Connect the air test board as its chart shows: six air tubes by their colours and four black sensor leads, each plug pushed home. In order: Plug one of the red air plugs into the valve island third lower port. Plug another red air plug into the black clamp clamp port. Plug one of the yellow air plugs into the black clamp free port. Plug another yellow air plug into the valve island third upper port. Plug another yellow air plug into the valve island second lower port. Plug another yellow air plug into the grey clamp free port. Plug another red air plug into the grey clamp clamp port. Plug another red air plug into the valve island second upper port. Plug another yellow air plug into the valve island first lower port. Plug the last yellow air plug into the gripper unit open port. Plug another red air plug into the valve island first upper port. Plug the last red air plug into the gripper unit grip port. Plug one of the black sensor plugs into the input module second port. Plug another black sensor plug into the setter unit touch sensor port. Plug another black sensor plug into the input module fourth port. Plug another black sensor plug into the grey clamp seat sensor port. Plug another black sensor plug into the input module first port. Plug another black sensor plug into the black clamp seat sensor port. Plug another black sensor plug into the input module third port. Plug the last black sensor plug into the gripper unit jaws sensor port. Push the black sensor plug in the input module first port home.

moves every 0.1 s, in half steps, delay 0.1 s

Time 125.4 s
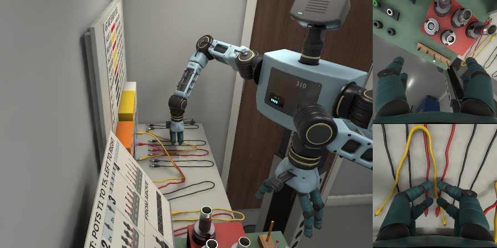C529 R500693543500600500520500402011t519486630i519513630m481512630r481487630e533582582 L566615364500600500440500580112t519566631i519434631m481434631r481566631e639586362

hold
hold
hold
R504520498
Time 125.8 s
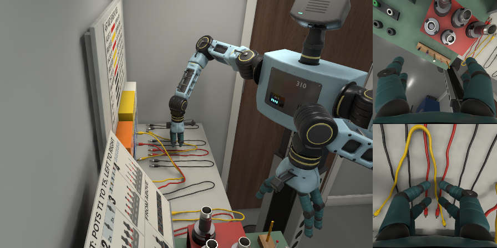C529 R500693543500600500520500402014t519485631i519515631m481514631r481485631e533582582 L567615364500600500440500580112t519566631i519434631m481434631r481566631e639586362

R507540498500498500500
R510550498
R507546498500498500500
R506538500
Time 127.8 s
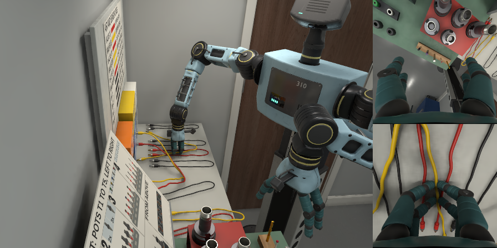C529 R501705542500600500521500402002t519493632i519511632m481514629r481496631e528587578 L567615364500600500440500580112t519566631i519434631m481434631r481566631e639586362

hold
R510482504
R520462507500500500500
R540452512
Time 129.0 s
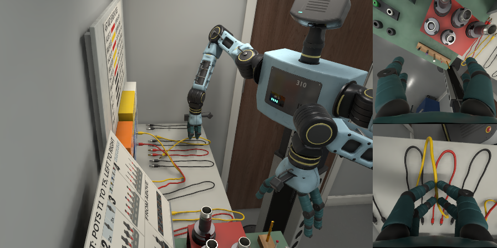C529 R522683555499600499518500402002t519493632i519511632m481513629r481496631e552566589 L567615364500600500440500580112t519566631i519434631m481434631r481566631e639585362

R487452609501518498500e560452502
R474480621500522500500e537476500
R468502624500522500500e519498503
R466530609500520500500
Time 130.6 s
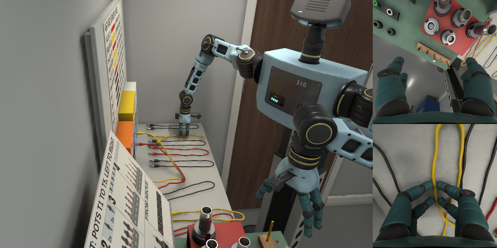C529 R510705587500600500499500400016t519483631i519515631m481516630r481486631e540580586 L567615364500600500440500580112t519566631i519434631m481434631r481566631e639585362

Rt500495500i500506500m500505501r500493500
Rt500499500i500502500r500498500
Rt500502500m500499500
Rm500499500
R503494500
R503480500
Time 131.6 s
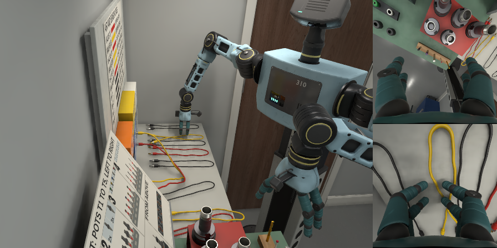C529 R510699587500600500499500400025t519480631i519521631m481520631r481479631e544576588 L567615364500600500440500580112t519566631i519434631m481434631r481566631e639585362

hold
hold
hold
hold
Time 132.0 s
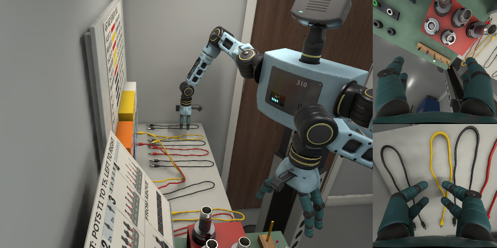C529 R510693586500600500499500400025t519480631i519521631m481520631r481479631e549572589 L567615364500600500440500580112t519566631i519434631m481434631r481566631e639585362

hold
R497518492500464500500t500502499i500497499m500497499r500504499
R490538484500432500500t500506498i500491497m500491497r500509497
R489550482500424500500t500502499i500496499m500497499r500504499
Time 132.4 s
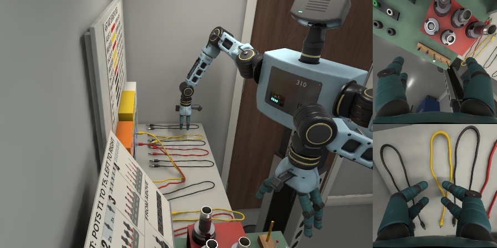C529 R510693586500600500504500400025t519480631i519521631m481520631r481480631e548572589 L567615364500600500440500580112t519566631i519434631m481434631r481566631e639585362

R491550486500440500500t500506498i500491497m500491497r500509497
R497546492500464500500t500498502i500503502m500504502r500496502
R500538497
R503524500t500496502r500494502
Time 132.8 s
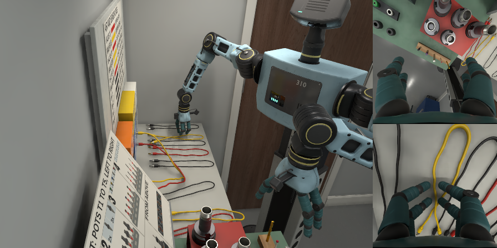C529 R508703584501600500542499409015t519484630i519515629m481514629r481486630e539579586 L566615364500600500440500580112t519566631i519434631m481434631r481566631e639585362

Rt500504500i500497501m500497501r500503501
Rt500506500m500497501r500505500
Ri500495500
Rt500505500i500495500m500497501r500506500
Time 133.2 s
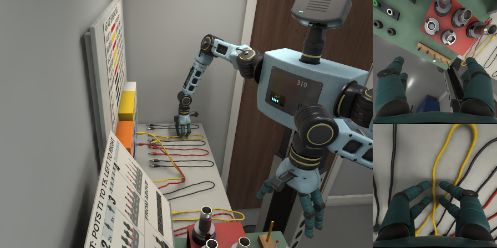C529 R508705583500600499543499410012t519486631i519515631m481515630r481486631e539580586 L567615363500600500440500580112t519566631i519434631m481434631r481566631e639585362

Rt500506500i500495500m500496501r500505500
Rt500506500i500495500m500501501r500505500
Rt500506500i500495500m500501500r500505500
Rt500506500i500495500r500505500
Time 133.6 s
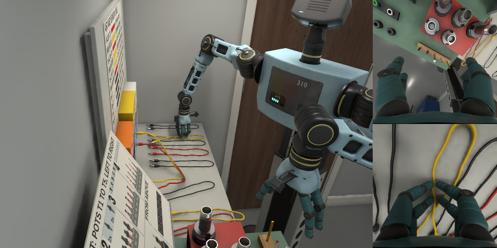C529 R508704583500600499543499410002t519492631i519510631m481514631r481490631e539580586 L567615363500600500440500580112t519566631i519434631m481434631r481566631e639585362

Rt500506500i500495500r500505500
Rt500506500i500494500m500501501r500505500
Rt500505499i500492499m500501501r500505500
Ri500495498m500500501r500502499
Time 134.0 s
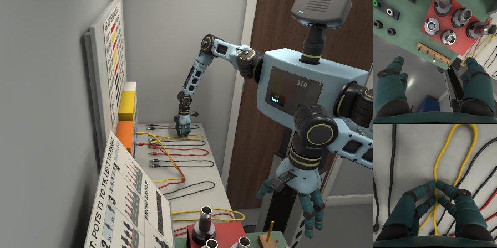C529 R508705583500600499543499410000t519495633i519508633m481516630r481496631e539580586 L567615364500600500440500580112t519566631i519434631m481434631r481566631e639585362

Rt500510495i500487494m500492498r500509496
Rt500515492i500480489m500484494r500515491
Rt500517491i500475486m500480492r500518489
hold
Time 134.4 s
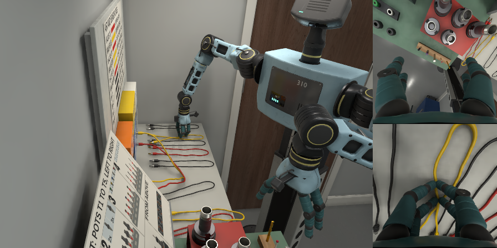C529 R508705583500600499543499410000t519497632i519508633m481514630r481500630e539580586 L567615364500600500440500580112t519566631i519434631m481434631r481566631e639585362

Ri500476487m500482492
hold
hold
hold
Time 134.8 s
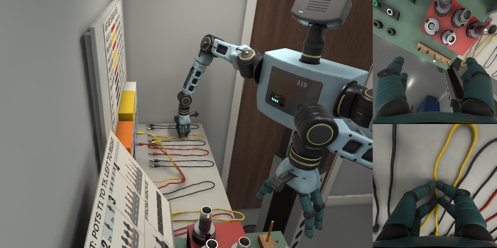C529 R508705583500600500543499410000t519497632i519508633m481513630r481500630e539580585 L567615364500600500440500580112t519566631i519434631m481434631r481566631e639585362

R502492501502502501500
R504482501502504501500t500512493i500480489m500485494r500511493
R517482507t500500497i500494495m500494498r500498498
R532490512t500488499i500506498m500502501r500486501
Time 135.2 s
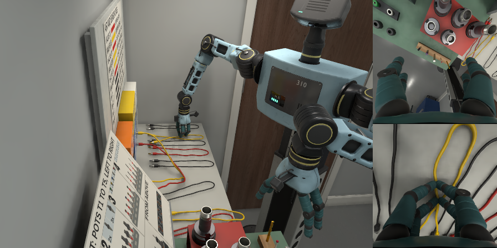C529 R508703583500600500542500409000t519497632i519508633m481513630r481500630e540578586 L567615364500600500440500580112t519566631i519434631m481434631r481566631e639585362

R530508511500502500500t500486499i500510499m500504501r500484501
R519520506t500489500m500505501r500484501
R507522501r500491501e476514487
R500516500r500497500e478506486
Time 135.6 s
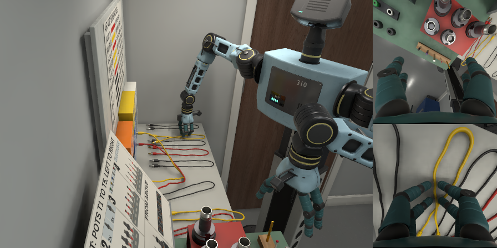C529 R512705585500600500541500409016t519484631i519516631m481516631r481484631e540579586 L567615364500600500440500580112t519566631i519434631m481434631r481566631e639585362

R502512501i500501500
Rt500505500i500495500m500498501r500505500
Rm500499502
Ri500495500
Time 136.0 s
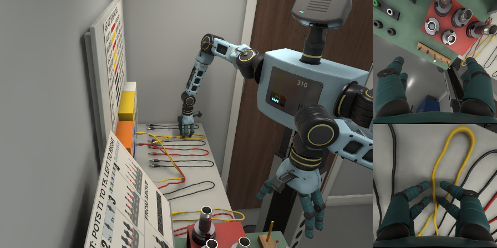C529 R512705584499600500541500409017t519484631i519517631m481514629r481483631e538579585 L567616363500600500440500580112t519566631i519434631m481434631r481566631e639585362

Rt500505500i500495500m500504502r500505500
Rt500505500i500495500r500505500
Ri500495500
Rt500505500i500495500r500505500
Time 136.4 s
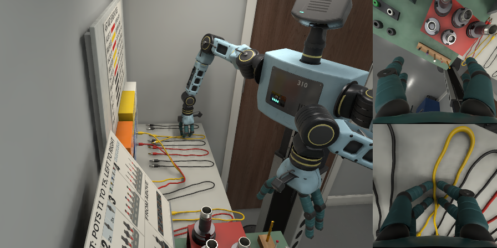C529 R512705584499600499541500409004t519490631i519510631m481514629r481489631e538578585 L567615363500600500440500580112t519566631i519434631m481434631r481566631e639585362

Rt500505500i500494500m500504502r500505500
Rt500506500i500493499r500505500
R499510504t500507499r500505500
Rt500503499i500497499r500506500
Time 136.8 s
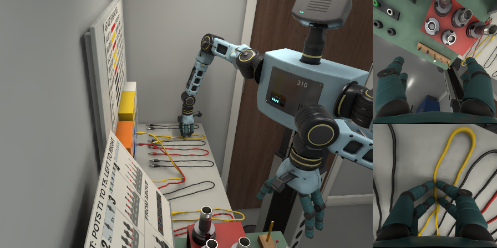C529 R512705585500600500541500409001t519493633i519510633m481514630r481494631e538578585 L567616363500600500440500580112t519566631i519434631m481434631r481566631e639585362

R500506503t500505498i500494498m500502501r500503499
R500500503t500509496i500487495m500494499r500509496
R500490503t500514493i500479490m500487496r500515491
R500482503t500517491i500475487m500483493r500520488
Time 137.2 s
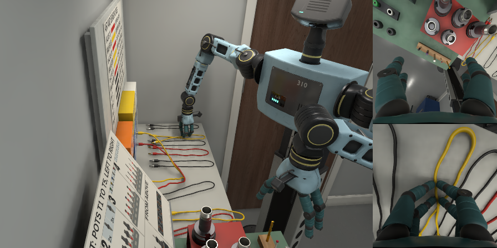C529 R512705585500600500541500409001t519493633i519510633m481515630r481495632e538578585 L567615364500600500440500580112t519566631i519434631m481434631r481566631e639585362

R502482501
R503488500m500484493
hold
hold
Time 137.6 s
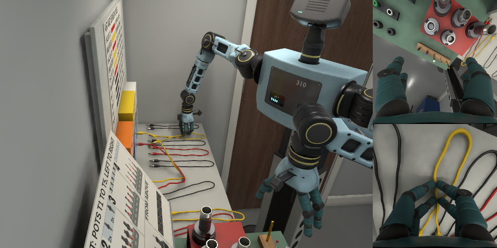C529 R512703585500600500541500409000t519494632i519509633m481513630r481496631e540576586 L567615364500600500440500580112t519566631i519434631m481434631r481566631e639585362

hold
hold
hold
R509472502495500512500
R516448506490500521500
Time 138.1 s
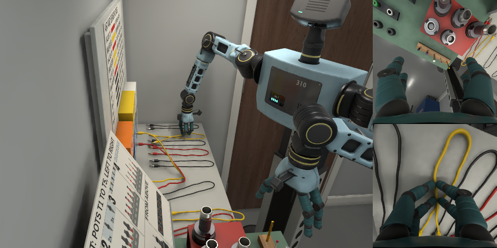C529 R512702585500600500541500409000t519494632i519509633m481513630r481496631e541575587 L567615364500600500440500580112t519566631i519434631m481434631r481566631e639585362

R521428510488502529500
R519426514486508531500
R510438528490524526500
R500458543491540519500r500518489
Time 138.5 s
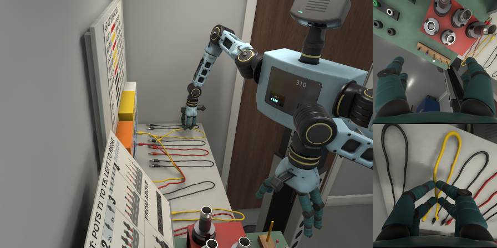C529 R514691587484598494538501408000t519494632i519510633m481514630r481497631e556566590 L567615364500600500440500580112t519566631i519434631m481434631r481566631e639585362

R488490548498550506500
R479518548500548494500
R478544534503534481500
R479554518503518476500
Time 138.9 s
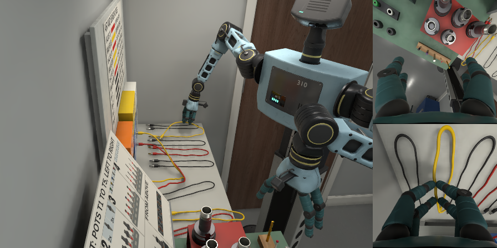C529 R512689594479598497515500401000t519494632i519509633m481514630r481497631e557566591 L567615364500600500440500580112t519566631i519434631m481434631r481566631e639585362

R486542507503506481500
hold
R502506501
hold
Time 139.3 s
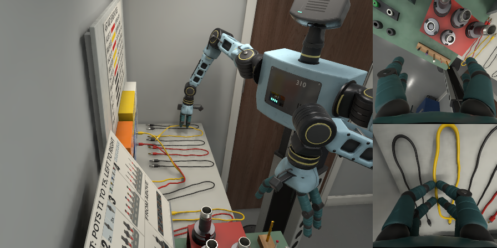C529 R509696597490599499508500400000t519494632i519509633m481514630r481497631e549573590 L566615364500600500440500580112t519566631i519434631m481434631r481566631e639585362

R503498500500500500500
hold
hold
hold
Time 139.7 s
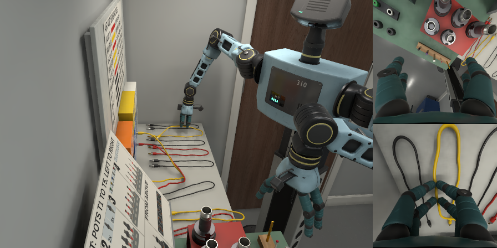C529 R510696596490600499508500400000t519494632i519509633m481514630r481497631e548573589 L567615364500600500440500580112t519566631i519434631m481434631r481566631e639585362

hold
hold
hold
R511474512500512500500
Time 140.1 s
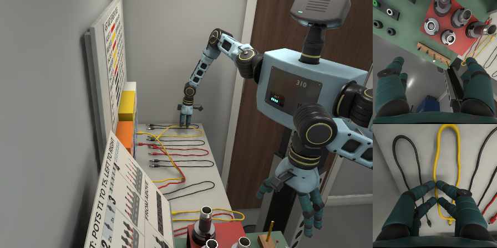C529 R509696597490600499508500400000t519494632i519509633m481514630r481497631e548573589 L567615364500600500440500580112t519566631i519434631m481434631r481566631e639585362

R520450523500522500500
R529434531500530500500
R533434532500532500500
R543454533500530500500
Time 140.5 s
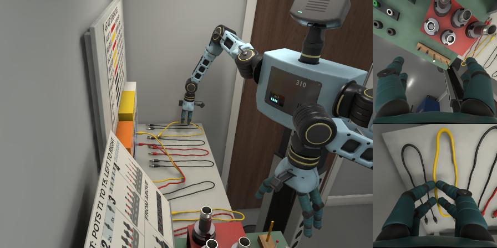C529 R512690600490600500497500400000t519494632i519509633m481514630r481497631e553568590 L566615364500600500440500580112t519566631i519434631m481434631r481566631e639585362

R553480528500524500500
R555514519
R552538511498504499500
R544554501498494493500
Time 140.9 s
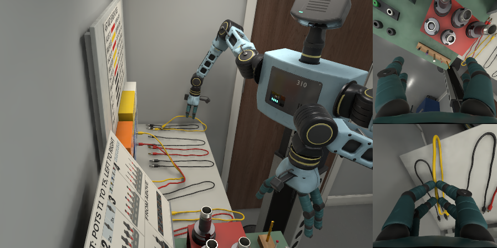C529 R521686605490600502482500402000t519494632i519509633m481514630r481497631e560565591 L567615364500600500440500580112t519566631i519434631m481434631r481566631e639585362

R534562495496490489500
R526566488499486486500
R521562489499486486500
R514542491501488490500
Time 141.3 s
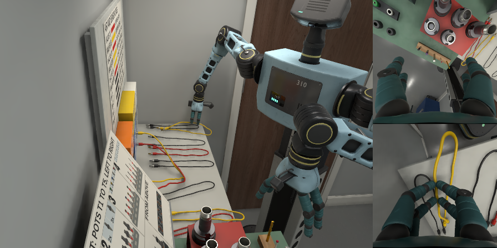C529 R526696604495600500487499401000t519494632i519509633m481514630r481497631e557571592 L567615364500600500440500580112t519566631i519434631m481434631r481566631e639585362

R508520497
hold
R503500500
hold
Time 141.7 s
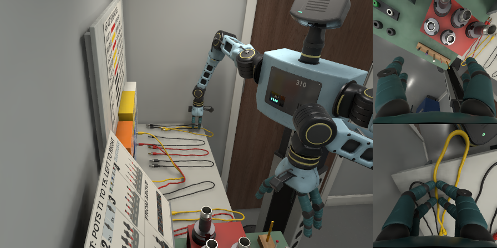C529 R528701603500600500492500400000t519494632i519509633m481514630r481497631e553575591 L567615364500600500440500580112t519566631i519434631m481434631r481566631e639585362

hold
hold
hold
R495472496500496500500
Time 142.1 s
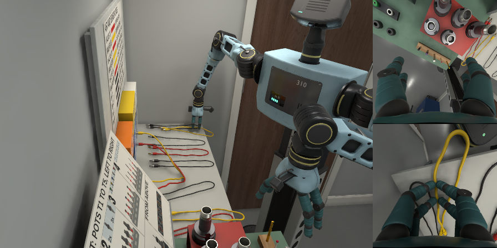C529 R528701603500600500492500400000t519494632i519509633m481514630r481497631e553575591 L567615364500600500440500580112t519566631i519434631m481434631r481566631e639585362

R488442495500492500500
R483420495500490500500
R480414493500488500500
R479414490500488500500
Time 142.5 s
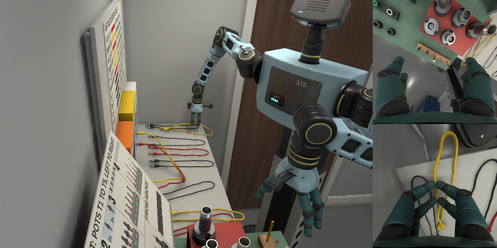C529 R526694602500600500496500400000t519494632i519509633m481514630r481497631e556569591 L567615364500600500440500580112t519566631i519434631m481434631r481566631e639585362

R481416486500486500500
R480422477499486502500
R480428469497488500500
R482436460497488500500
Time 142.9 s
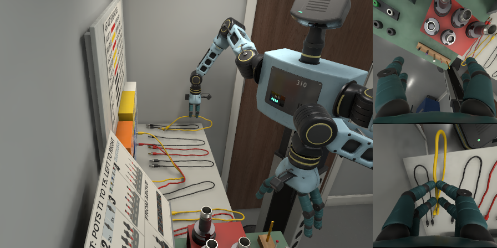C529 R522680600500600501503501400000t519494632i519509633m481514630r481497631e562560590 L567615364500600500440500580112t519566631i519434631m481434631r481566631e639585362

R481442452498490499500e508460485
R482446447500490500500
R484452449500490500500
R489466464
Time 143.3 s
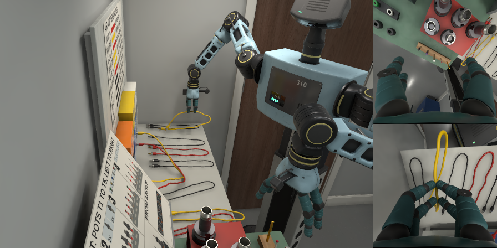C529 R518669592500600500510500400000t519494632i519509633m481513630r481497631e564553587 L567615364500600500440500580112t519566631i519434631m481434631r481566631e639585362

hold
hold
hold
hold
